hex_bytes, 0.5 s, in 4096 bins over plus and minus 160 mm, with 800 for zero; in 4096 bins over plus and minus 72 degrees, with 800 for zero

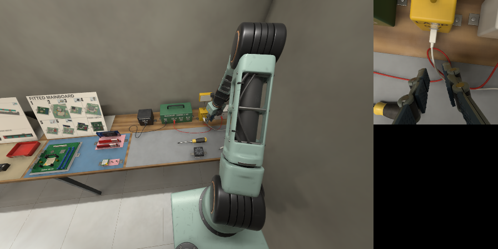R 158 653 585, -10 98 19, 88 0 47, 25. Camera 750, 0 77 64, 100 0 0

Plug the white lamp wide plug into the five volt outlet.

50B7B87778C57F0469D27
